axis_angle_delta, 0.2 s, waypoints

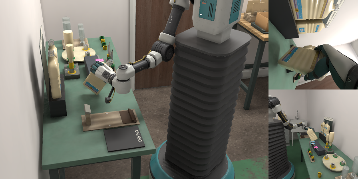R 426 -382 150, -57 -68 -46, 44 -72 54, 96, tips 15 -9 123, 21 108 123, 5 107 124, -12 108 121, -27 104 102. Base. Camera 1414 731 987, -63 -56 -53, -67 74 1

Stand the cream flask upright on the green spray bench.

position: -0.6 0.5 -0.6; rotation: 0.73 0.67 -0.14 15.0; gripper: 8.6; thumb: -0.7 2.6 0.1; index: -0.2 -2.1 0.4; middle: 0.0 -1.0 0.1; ring: 0.3 -1.1 0.3; little: 0.1 -0.2 0.1
base: 0.0 0.0 0.0
